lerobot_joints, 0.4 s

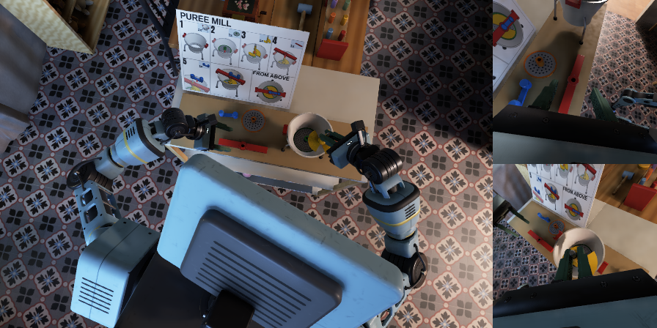R joints 80 34 -42 103 -109 75 -8, 578 -104 224, 36 61 -70, 86 -51 0, 11. L joints 55 52 -37 112 -96 63 -36, 486 186 95, 22 -67 -71, -95 -31 -1, 62. Torso joints 422. Base. Camera 265 27 1073, 17 7 -98, 38 -93 0
{"right_j1.pos": 79.9, "right_j2.pos": 34.1, "right_j3.pos": -41.5, "right_j4.pos": 103.5, "right_j5.pos": -108.6, "right_j6.pos": 75.0, "right_j7.pos": -8.0, "right_grip.pos": 10, "left_j1.pos": 55.2, "left_j2.pos": 51.9, "left_j3.pos": -36.7, "left_j4.pos": 111.5, "left_j5.pos": -95.8, "left_j6.pos": 62.7, "left_j7.pos": -35.9, "left_grip.pos": 57, "t1.pos": 422.0, "forward.pos": 0.0, "left.pos": 0.0, "turn_left.pos": 0.0}

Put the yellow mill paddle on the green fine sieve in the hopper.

{"right_j1.pos": 77.8, "right_j2.pos": 28.7, "right_j3.pos": -45.5, "right_j4.pos": 97.0, "right_j5.pos": -113.9, "right_j6.pos": 69.7, "right_j7.pos": -10.5, "right_grip.pos": 0, "left_j1.pos": 55.2, "left_j2.pos": 51.9, "left_j3.pos": -36.8, "left_j4.pos": 111.6, "left_j5.pos": -95.8, "left_j6.pos": 62.7, "left_j7.pos": -35.8, "left_grip.pos": 57, "t1.pos": 422.0, "forward.pos": 0.0, "left.pos": -0.1, "turn_left.pos": 0.0}
